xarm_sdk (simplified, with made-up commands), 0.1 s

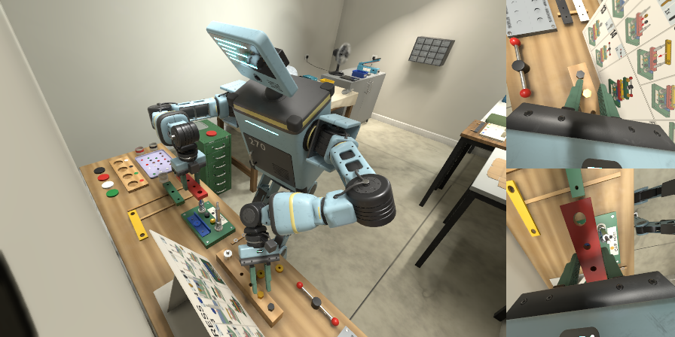R 439 -79 193, 0 -1 -100, -99 11 0, 39. L 503 335 92, 38 52 -76, 81 -59 0, 29. Base. Camera 804 539 761, -62 -54 -58, -68 73 5
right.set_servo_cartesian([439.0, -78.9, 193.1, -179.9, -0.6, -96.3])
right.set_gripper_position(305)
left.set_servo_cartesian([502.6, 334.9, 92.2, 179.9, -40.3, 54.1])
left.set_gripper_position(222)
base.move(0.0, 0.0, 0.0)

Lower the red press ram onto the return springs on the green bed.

right.set_servo_cartesian([433.0, -62.6, 192.8, -180.0, -0.5, -96.3])
right.set_gripper_position(228)
left.set_servo_cartesian([502.3, 334.7, 91.4, 179.9, -40.3, 54.1])
